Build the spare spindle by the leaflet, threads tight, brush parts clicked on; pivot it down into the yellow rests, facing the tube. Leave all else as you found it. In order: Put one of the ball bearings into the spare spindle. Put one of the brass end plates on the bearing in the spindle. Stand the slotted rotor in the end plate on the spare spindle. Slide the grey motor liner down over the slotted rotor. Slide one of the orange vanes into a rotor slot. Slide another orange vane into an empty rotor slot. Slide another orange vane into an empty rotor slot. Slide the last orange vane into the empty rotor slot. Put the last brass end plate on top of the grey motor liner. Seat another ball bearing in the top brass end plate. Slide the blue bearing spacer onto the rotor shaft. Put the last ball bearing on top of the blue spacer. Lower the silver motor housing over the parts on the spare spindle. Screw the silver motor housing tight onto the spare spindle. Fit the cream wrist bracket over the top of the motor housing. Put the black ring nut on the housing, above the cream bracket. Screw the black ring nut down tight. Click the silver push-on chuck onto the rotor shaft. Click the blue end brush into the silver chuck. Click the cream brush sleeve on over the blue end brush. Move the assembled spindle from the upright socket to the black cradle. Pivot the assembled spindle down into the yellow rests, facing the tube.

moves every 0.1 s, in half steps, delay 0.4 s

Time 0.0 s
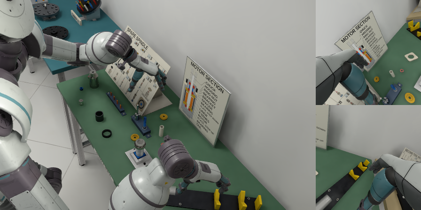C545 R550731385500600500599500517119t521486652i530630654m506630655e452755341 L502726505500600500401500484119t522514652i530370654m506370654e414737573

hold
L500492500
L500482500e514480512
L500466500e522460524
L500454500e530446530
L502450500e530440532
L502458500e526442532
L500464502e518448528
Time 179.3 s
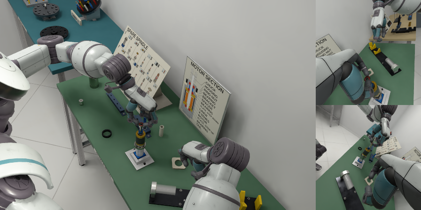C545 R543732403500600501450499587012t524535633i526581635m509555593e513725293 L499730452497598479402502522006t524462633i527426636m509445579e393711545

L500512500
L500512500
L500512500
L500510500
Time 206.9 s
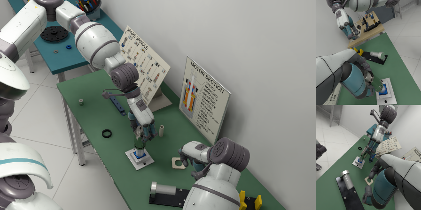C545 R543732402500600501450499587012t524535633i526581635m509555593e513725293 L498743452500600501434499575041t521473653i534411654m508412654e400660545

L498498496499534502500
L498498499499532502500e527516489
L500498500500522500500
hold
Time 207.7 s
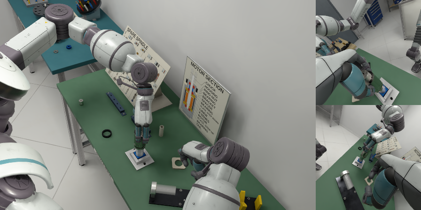C545 R543732403500600500450499587012t524535633i526581635m509555593e513725293 L498743453500600500488500599041t521473653i534411654m508412654e408674544

L500498497500498500500t499500500i500500499m500499500
L498498499502496501500t500501500i500499500
L498498499502494501500i500498500
L498500499500482500500t501499500m500498500
L500500500500466500500t501501500i500497500m500497500
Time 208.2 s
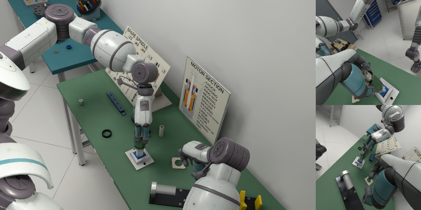C545 R543732403500600501450499587012t524535633i526581635m509555593e513725293 L498743452500600500488500599042t521474653i534411654m508412654e408674544

L500500500500450500500t501504499i500494500m500494500e468466510
L500500500500438500500i500495500
L498498499500434500500e466438506
L497500500500438500500t500501500
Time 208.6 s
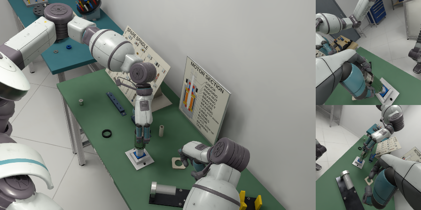C545 R543732403500600501450499587012t524535633i526581635m509555593e513725293 L498743452499600500478500598047t520477654i534409654m508410654e407673544

L499498502501442498500t500499501i500500501m501499500
L499500502501444498500e489492501
L499500502501442498500e490540510
Re501498498 L499502502500438500500e495564512
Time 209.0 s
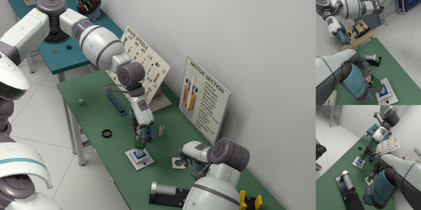C545 R543732402500600501450499587012t524535633i526581635m509555593e513725293 L498743452499600500434499575056t521481653i534404654m508405654e400660545

L500500503503434500500
L502502501503426500500
L503498500503420500500
L501500498503414500500
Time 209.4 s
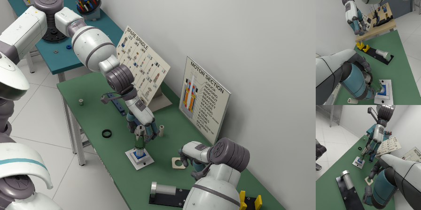C545 R543732402500600501450499587012t524535633i526581635m509555593e513725293 L498743452499600500411499546055t521480654i534404655m509404654e398661546

L502500501504410498500e582504464
L502502501506410499500
L502500501504408501500e600500442
Re499500502 L501500498506408502500e601494438
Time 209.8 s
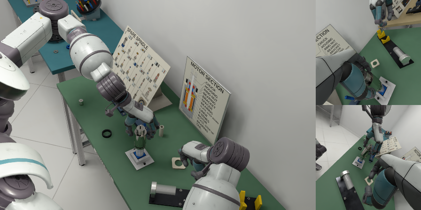C545 R543732402500600500450499587012t524535633i526581635m509555593e513725293 L498742453498600499400498493055t521480654i534404655m509404654e403668545

L501500498506408502500e600456427
Re500506500 L501502498505414504500e587424424
L503494500506422502500e571408424
L500498500505438504500e552420434
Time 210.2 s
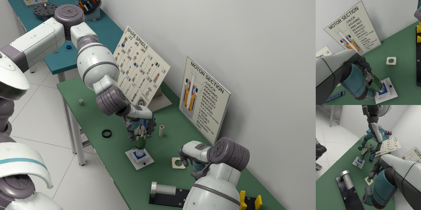C545 R543731403500600500450500587012t524535633i526581635m509555593e513725293 L498742453500600498427498432055t521480654i534404655m509404654e420670537

L500496500503456503500e534438450
L500498503502466501500e522450461
L500498503502468501500e519458464
L500498500502478501500e513470475
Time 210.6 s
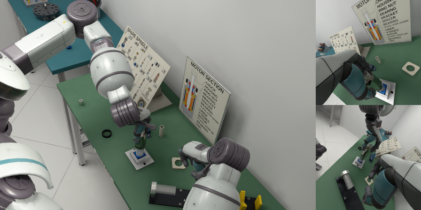C545 R543732402500600500450499587012t524535633i526581635m509555593e513725293 L498743452500600499478499403055t521480654i534404655m509404654e437658523

hold
hold
hold
Lt500498500i500502500m500501500
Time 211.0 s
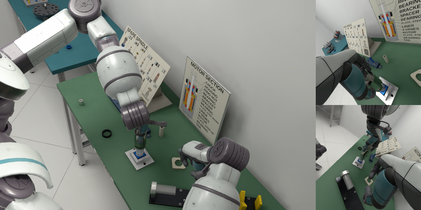C545 R543732403500600500450499587012t524535633i526581635m509555593e513725293 L498742453500600499503500400055t521480654i534404655m509404654e442647514

L502500501500502500500t500495500i500505500m500504500
L500500500500504500500t500495500i500506500m500505500
L500500500500504500500t500495500i500506500m500505500
L500500500500504500500t500495500i500506500m500505500
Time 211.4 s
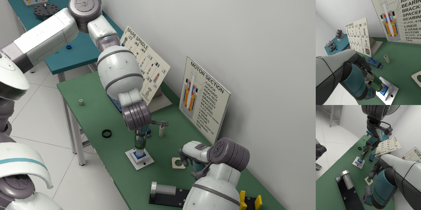C545 R543732403500600501450499587012t524535633i526581635m509555593e513725293 L498742453499600500504500400055t521480654i534404655m509404654e443645513

L500500500500508500500t500500499i500501499m500505500
L500500500500522500500t500498499i500503499m500501500
L500502500500540500500t500493498i499505499m500502499
L500500500498562499500t501487498i499507499m499504498e464484528
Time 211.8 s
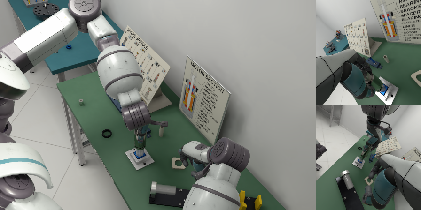C545 R543732402500600501450499587012t524535633i526581635m509555593e513725293 L498742453499600500502500400045t521475654i534410655m509409654e443645513

L500500500498580499500t501484497i499509499m499506498e448476538
L500498500498588499500
L500498500497590497500e423490558
L499500502497592497500
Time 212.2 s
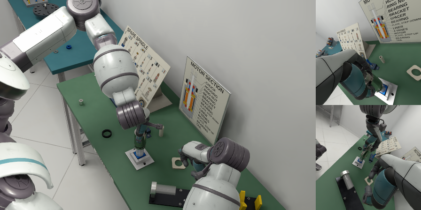C545 R543732403500600501450499587012t524535633i526581635m509555593e513725293 L498743453499600500480500402043t521475653i534411655m509411654e441644515

L500498500497592497500e409502563
L500498500497590497500
L500498500496590499500e414506551
L499498502496586499500
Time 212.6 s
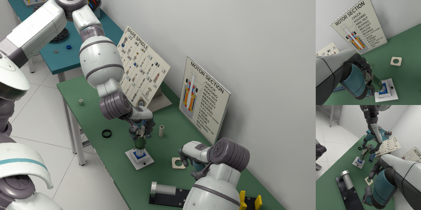C545 R543731403500600501450499587012t524535633i526581635m509555593e513725293 L498743453499600501420500441042t521474653i534412655m508411654e424640527

L500498500496580499500e442482522
L500498500496566499500
L501498498496550499500
L501498498497542500500e499450479
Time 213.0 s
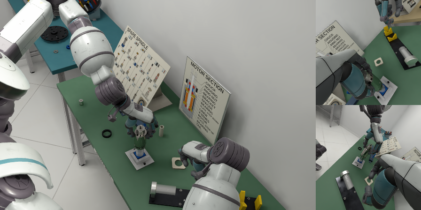C545 R543731403500600501450499587012t524535633i526581635m509555593e513725293 L498743453499600502400499495042t521474653i534412655m508411654e411641535

L501498498497538500500
L503498500497536500500e506472484
L503498500497536500500e494520513
L502498501500538500500e489566535
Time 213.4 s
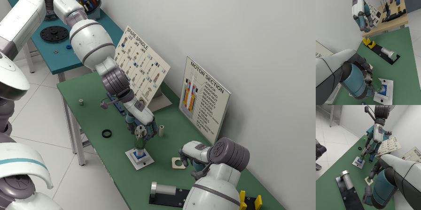C545 R543732403500600501450499587012t524535633i526581635m509555593e513725293 L498743452500600501408499539042t521474653i534412655m508411654e403637537

L500498503500538500500e487598544
L500498503498538499500
L500498500497544500500
L501498498499554502500
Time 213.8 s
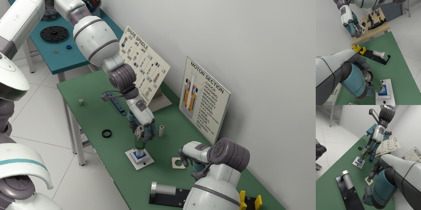C545 R543732402500600501450499587012t524535633i526581635m509555593e513725293 L498743452499600500422499563042t521474653i534412655m508411654e404632535

L501498498500560500500
L500498500500552500500e522556502
L500498500499540502500
L500498500499532502500
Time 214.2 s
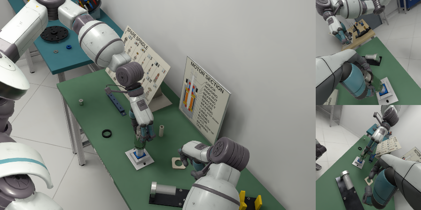C545 R543731403500600501450499587012t524535633i526581635m509555593e513725293 L498743453500600500446500584042t521474653i534412655m508411654e402650542

L498498499499528502500e522518492
L498498499500518500500
hold
L498498499
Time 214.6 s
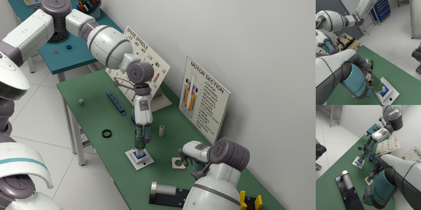C545 R543732403500600500450499587012t524535633i526581635m509555593e513725293 L498743453500600500478500598042t522474653i534412655m508411654e406663543

hold
Lt500490499i499506499m500504499
L500498500500498500500t500497500i500502500m500501500
L500498500500496500500t500501500i500499500m500499500
hold
